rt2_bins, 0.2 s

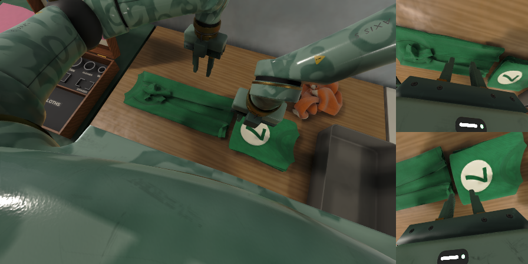R 364 -50 130, 14 -1 -99, -6 -100 0, 34. L 490 135 135, -15 2 -99, -6 -100 -1, 35. Base. Head 20 69. Camera 124 15 554, 34 13 -93, 34 -94 0

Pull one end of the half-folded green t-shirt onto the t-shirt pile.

0 128 128 128 128 128 128 175 128 128 128 128 128 128 173 127 120 126 128 128
